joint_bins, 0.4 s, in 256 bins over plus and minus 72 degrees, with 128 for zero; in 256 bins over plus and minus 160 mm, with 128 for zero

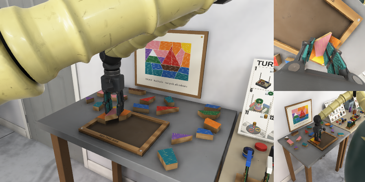R joints 117 39 50 120 -82 -62 61, 625 -138 63, 0 0 -100, -18 98 0, 39. Torso joints 653. Base. Camera 0 -597 455, 81 45 -38, 48 -87 -1

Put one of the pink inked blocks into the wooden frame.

127 127 128 127 128 129 128 78 128 128 128 128
